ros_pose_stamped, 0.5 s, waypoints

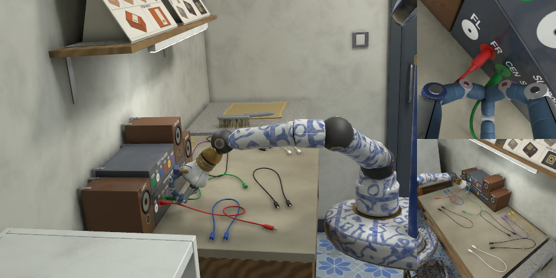R 654 323 54, 66 10 -75, 39 -89 23, 1, tips 0 -9 133, 6 3 130, -7 6 134. Base. Camera 29 1586 687, 35 -89 -30, -94 -34 -8
pose: {position: {x: 0.6543, y: 0.3234, z: 0.0539}, orientation: {x: 0.907, y: 0.228, z: 0.353, w: 0.036}}
gripper: {position: 0.0006}
thumb: {thumb_x: 0.0000, thumb_y: -0.0093, thumb_z: 0.1332}
index: {index_x: 0.0057, index_y: 0.0027, index_z: 0.1303}
middle: {middle_x: -0.0069, middle_y: 0.0062, middle_z: 0.1339}
base: {forward: 0.0000, left: 0.0000, turn_left: 0.000}

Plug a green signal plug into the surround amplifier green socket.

pose: {position: {x: 0.6570, y: 0.3244, z: 0.0547}, orientation: {x: 0.907, y: 0.228, z: 0.353, w: 0.036}}
gripper: {position: 0.0000}
thumb: {thumb_x: 0.0000, thumb_y: 0.0027, thumb_z: 0.1241}
index: {index_x: -0.0063, index_y: -0.0033, index_z: 0.1202}
middle: {middle_x: 0.0091, middle_y: -0.0058, middle_z: 0.1189}
base: {forward: 0.0002, left: 0.0002, turn_left: 0.000}
